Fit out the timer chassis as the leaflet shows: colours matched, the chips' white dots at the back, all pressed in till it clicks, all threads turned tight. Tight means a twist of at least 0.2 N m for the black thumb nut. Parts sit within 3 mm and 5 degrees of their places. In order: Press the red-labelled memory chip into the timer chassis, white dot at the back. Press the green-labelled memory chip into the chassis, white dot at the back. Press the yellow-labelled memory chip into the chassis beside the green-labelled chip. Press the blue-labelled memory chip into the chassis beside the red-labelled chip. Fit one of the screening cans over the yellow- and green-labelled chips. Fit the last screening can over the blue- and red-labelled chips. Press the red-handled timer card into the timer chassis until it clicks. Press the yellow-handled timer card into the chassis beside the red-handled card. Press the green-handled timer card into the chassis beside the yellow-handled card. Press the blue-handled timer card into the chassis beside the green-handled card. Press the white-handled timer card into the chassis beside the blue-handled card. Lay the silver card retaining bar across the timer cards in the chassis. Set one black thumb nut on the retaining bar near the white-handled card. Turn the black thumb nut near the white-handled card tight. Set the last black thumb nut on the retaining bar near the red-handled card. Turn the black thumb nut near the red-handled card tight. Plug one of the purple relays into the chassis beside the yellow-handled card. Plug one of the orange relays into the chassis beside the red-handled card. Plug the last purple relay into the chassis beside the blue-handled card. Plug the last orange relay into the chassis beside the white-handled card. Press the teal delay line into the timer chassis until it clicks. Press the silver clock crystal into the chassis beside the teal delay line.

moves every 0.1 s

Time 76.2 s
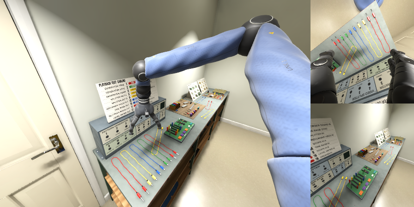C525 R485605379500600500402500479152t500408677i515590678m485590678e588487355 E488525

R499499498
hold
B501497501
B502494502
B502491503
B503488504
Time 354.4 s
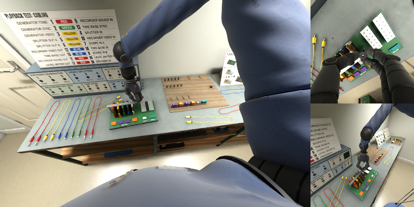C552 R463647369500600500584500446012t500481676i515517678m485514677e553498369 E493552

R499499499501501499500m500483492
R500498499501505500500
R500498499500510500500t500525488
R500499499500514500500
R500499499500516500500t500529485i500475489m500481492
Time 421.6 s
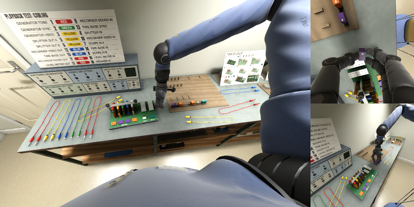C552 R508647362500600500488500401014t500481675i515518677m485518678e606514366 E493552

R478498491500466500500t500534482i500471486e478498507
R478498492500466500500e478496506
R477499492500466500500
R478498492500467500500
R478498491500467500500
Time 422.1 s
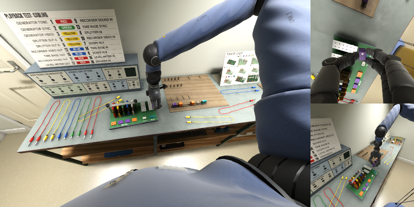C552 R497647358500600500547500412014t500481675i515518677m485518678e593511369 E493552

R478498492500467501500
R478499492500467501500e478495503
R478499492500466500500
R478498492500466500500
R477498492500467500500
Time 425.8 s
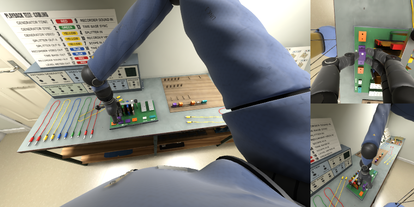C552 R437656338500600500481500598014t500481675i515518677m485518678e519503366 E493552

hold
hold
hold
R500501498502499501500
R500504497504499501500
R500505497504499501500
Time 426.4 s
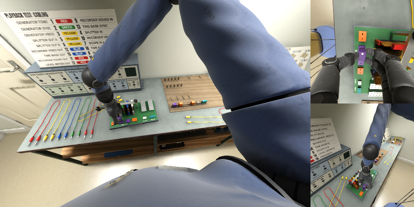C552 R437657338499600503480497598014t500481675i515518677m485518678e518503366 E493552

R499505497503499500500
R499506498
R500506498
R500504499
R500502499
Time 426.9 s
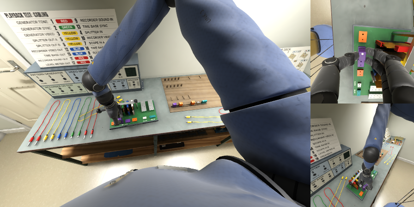C552 R437660338499600505479495598014t500481675i515518677m485518677e516505366 E493552

R501502499
hold
R503502500
hold
R501502499
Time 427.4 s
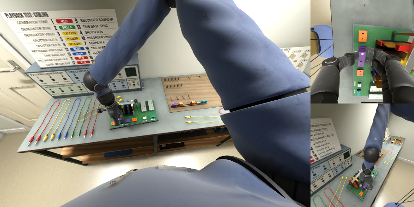C552 R438661338499600505479495598014t500481675i515518677m485517677e516505366 E493552

R499503498
R499506498
R499509499
R500508499
hold
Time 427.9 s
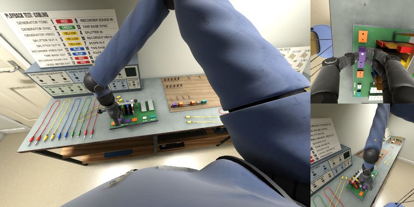C552 R437662338499600505479495598014t500481675i515518677m485517677e515506366 E493552

Rt500535481i500472487m500472487
hold
Rt500527487i500478491m500478491
R500503499t500509497i500492498m500492498
R500502499t500499500i500501500m500501500
R500500499t500498500i500502500m500502500
R500499498
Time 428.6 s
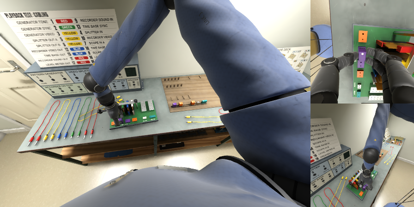C552 R438662338499600505479495598018t500479675i515520678m485520678e516506366 E493552

R500498498
R500496499
R499491499
R500485499i500499499m500499499
R502475499
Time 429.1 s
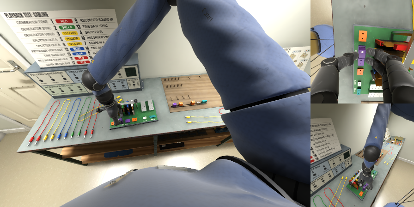C552 R438658338499600505479495598019t500479675i515520677m485520677e517504366 E493552

R506466501500502500500t500497500i500504500m500504500
R515465505499507500500t500496501
R526470509499513500500t500496501i500504501m500504501
R532479511499520501500e542489505
R534487512499526501500e543495507
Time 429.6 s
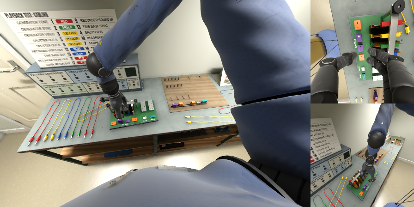C552 R449643342499600504501496600027t500475676i515524678m485524678e532494365 E493552

R535493512498531500500i500501500m500501500e543503509
R535497512498532500500t500499500e542506508
R535499512499533500500e542507507
R535500512499533500500e542508506
R536500511499533500500e543509505
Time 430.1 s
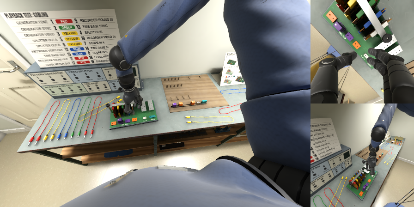C552 R466642348499600502552499586029t500474676i515525678m485525678e554496369 E493552

R536501512499533500500e542508503
R535501512499532499500
R535501512499532499500
R535501512500533500500
R536501512500533500500
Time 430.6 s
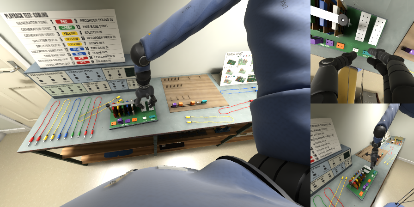C552 R487644356499600500593501536029t500474676i515525678m485525678e577500369 E493552

R535500512500533499500e540508496
R535500512500533499500e539505494
R535501512500533499500e540507493
R535501512500532500500e541508491
R535501512500532500500
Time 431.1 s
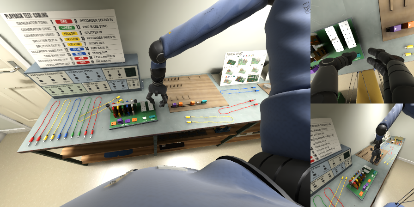C552 R505645362499600500597501478029t500474676i515525678m485525678e597503366 E493552

R536500512501533499500
R536500512500533499500
R535500512500533499500e537509487
R535501512500533499500e536508486
R535501512501533499500e535508485
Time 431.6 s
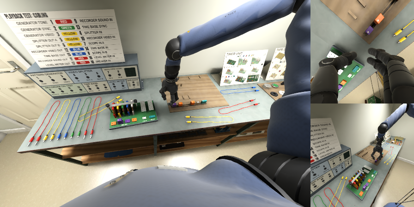C552 R524645369500600500568500426029t500474676i515525678m485525678e617507359 E493552

R535501512501532500500e536508483
R535502511500531500500
R535504512500529500500
R535506512500526499500
R534509512500519499500
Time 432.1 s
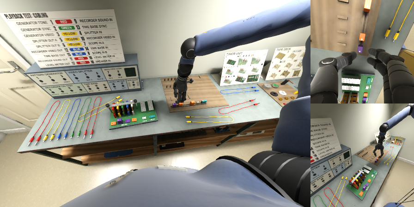C552 R541647376499600500525500403029t500474676i515525678m485525678e635513350 E493552

R529512510500512499500e529528488
R521515506501506499500e523530492
R513516503e512521497
R505513501e504511500
R500510500e502507501
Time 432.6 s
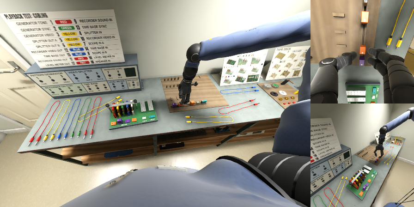C552 R551655379500600500514500401029t500474676i515525678m485525678e643523347 E493552

R499506499500500500500
R499502499
hold
hold
hold
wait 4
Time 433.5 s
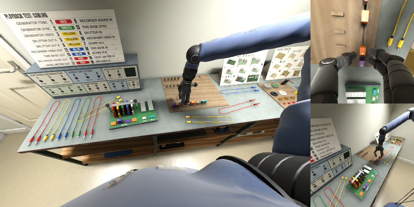C552 R551657379500600500514500401029t500474676i515525678m485525678e643524347 E493552

R499503498
R499508498
R500512498
R500514498
R499513498
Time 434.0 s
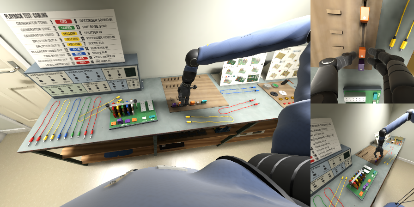C552 R552663379500600500514500401029t500474676i515525678m485525678e643527348 E493552

R499510499e503515501
R499506500e506517499
R499504499e505517499
R500502498e505510498
R499500498e502505499
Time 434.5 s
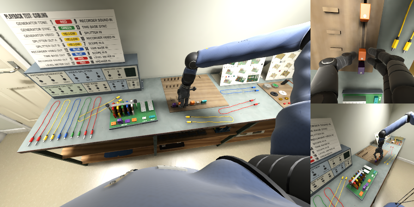C552 R551666379500600500514500401029t500474676i515525678m485525678e644533349 E493552

hold
Rt500503500i500496500m500496500
Rt500504500i500495500m500495500
Rt500504500m500495500
Rt500504500i500495500m500495500
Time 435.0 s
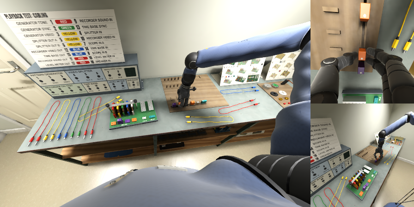C552 R551666379500600500514500401020t500478676i515521678m485520678e644533349 E493552

Rt500504500i500495500m500495500
Rt500499500i500495500m500499500
Rt500513495i500491496m500490496
Rt500527487i500481491m500480491
Rt500537479i500473486m500472486
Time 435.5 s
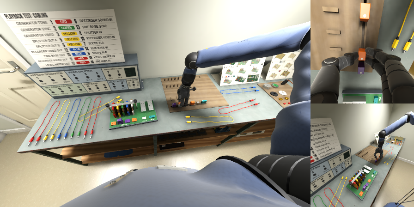C552 R551666379500600500514500401015t500480676i515517677m485517678e644533349 E493552

Rt500535480
Rt500535481i500473487m500471486
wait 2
R499492499
R499484499
R496473498
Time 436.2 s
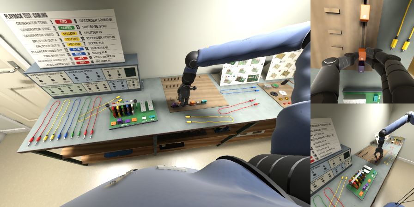C552 R551665379500600500514500401014t500481675i515517677m485518677e644532348 E493552

R493465497
R484463495
R475469491e485481507
R463478487e473484516
R453487483e464491523
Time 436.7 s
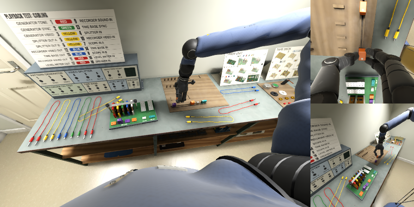C552 R541648376500600500514500401014t500481675i515517677m485518677e638522351 E493552

R445492480e455496528
R440494479500499500500e450496529
R439495478e445497528
R438495477500499500500e444497526
R438495477e442498524
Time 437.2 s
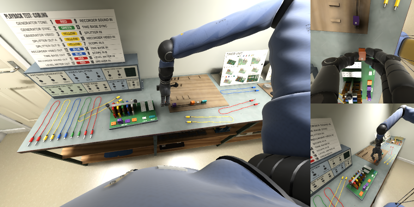C552 R512646365501600500515500401014t500481675i515517677m485518677e610519366 E493552

R438495478500498501500e442497520
R438495478
R438494478
R439495478500499500500
R438495478e437500509
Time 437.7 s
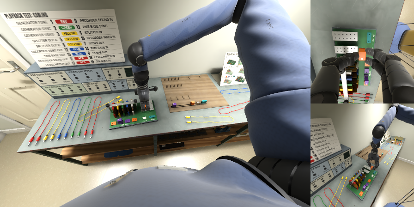C552 R480643354501600500517500402014t500481675i515517677m485518677e577518375 E493552

R438495477500499501500e438499505
R438494478500499501500e439500502
R439495478e440502499
R440495479500499501500e440499495
R445496480e442483488
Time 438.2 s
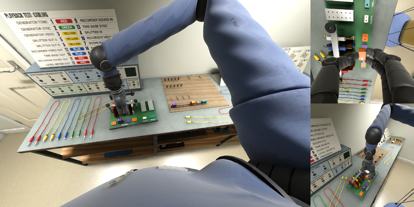C552 R451642344501600500519500402014t500481675i515517677m485518677e543516375 E493552

R449497481500499501500e446482486
R456503484
R465510487500499501500
R475520491
R484526494
